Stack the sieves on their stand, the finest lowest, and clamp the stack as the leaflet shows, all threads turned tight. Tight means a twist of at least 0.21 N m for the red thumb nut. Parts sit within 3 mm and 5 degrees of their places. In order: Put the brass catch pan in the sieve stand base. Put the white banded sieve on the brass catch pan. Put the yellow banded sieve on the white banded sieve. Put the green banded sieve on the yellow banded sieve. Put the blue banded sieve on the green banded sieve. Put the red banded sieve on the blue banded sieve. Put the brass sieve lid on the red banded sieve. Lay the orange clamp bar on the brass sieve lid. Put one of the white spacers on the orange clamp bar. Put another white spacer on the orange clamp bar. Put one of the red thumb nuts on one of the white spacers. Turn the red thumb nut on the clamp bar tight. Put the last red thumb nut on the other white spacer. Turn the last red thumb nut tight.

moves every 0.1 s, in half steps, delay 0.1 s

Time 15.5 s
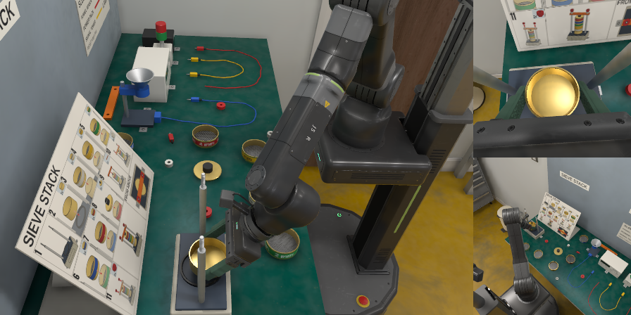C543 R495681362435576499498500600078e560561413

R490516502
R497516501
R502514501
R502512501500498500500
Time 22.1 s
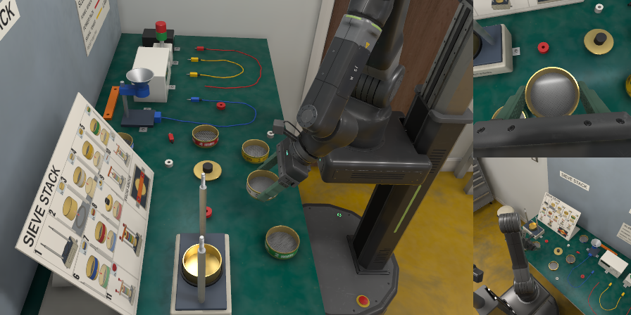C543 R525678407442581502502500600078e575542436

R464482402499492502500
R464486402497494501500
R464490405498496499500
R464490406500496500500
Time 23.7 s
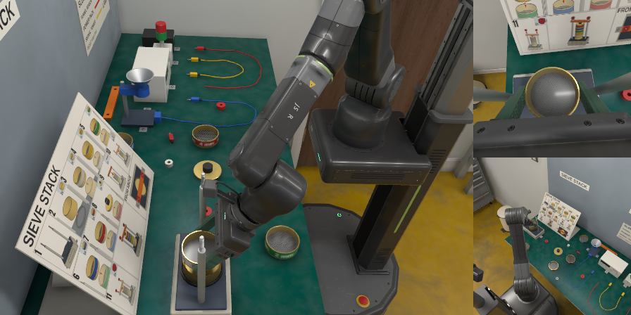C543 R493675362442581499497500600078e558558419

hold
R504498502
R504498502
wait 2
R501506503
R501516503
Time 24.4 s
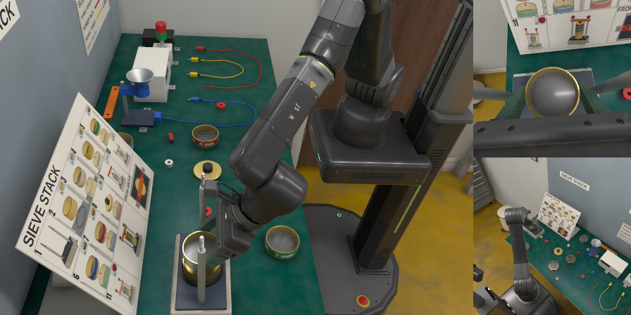C543 R493676362442581499497500600078e558558418

R502518501
R502514501
R503512504
R503510504
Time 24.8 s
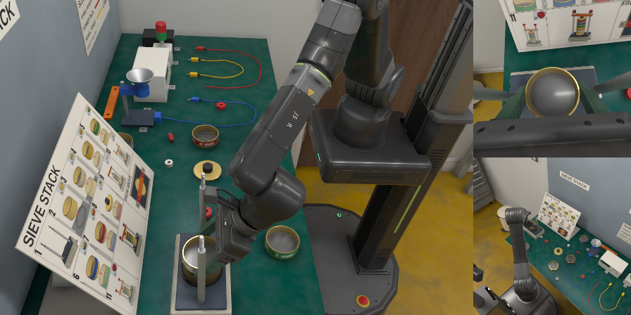C543 R493679362442581499497500600078e557560417

hold
R502500501
hold
hold
R502500501500500500510
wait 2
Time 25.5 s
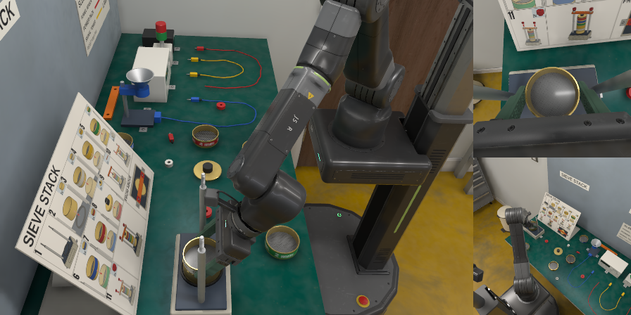C543 R493681362441581499497500600078e556561416

hold
hold
R501498503
hold
hold
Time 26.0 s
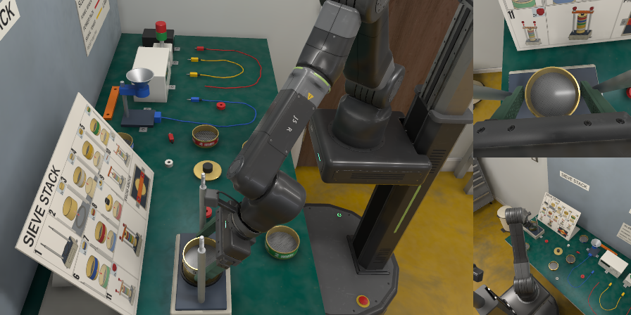C543 R493681362442581499497500600088e556561416

hold
hold
hold
R499498502
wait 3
R514482503
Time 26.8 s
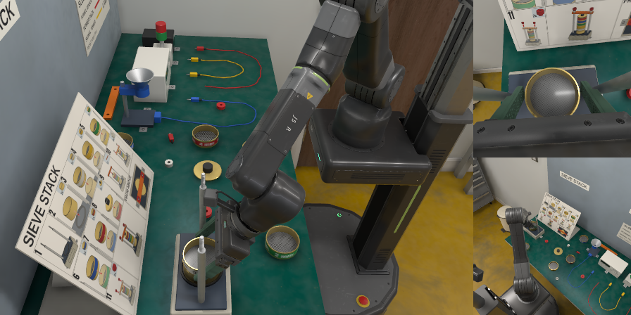C543 R493681362442581499497500600088e556561416

R530468503
R554462509
R572464517500500500509
R579476543500504500500
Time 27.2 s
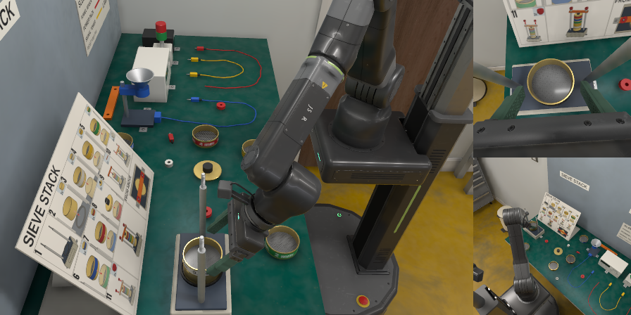C543 R501675363442581499497500600088e561557418

R573492574500508500500
R559504594500514500500
R547508603500518500500
R538510608500522500500
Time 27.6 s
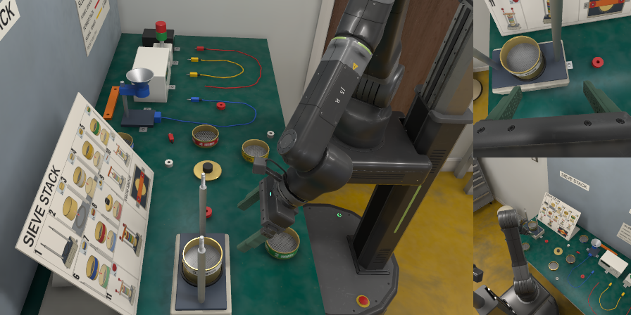C543 R517674381441581503506500600097e571547427

R533510610500524500500
R528512612500526500500
R527512613501528498500
R524510614503530499500
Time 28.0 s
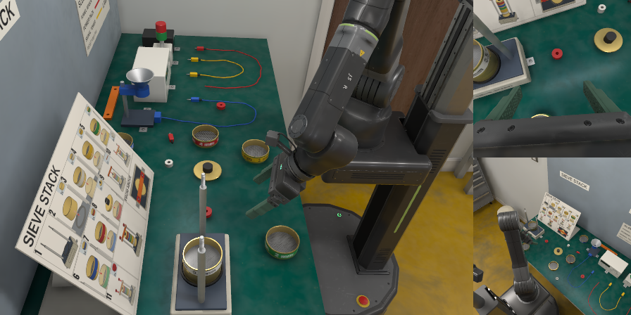C543 R524677404443581514525501597097e573544434

R524510614502532501500
R524512614500534500500
R522510613500536500500
R522510609502538501500
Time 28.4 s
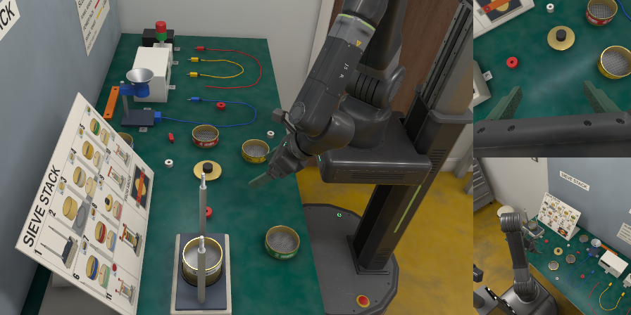C543 R528679426447581526545501590097e573542438

R523510603503538499500
R522512596501538498500
R518516591500536500500
R511524581500528500500
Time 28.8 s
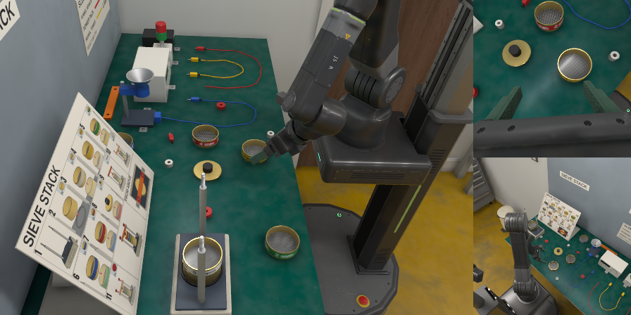C543 R533681447457581539568500574097e569542443

R506530570500518500500
R500530549
R495528529
R496516513
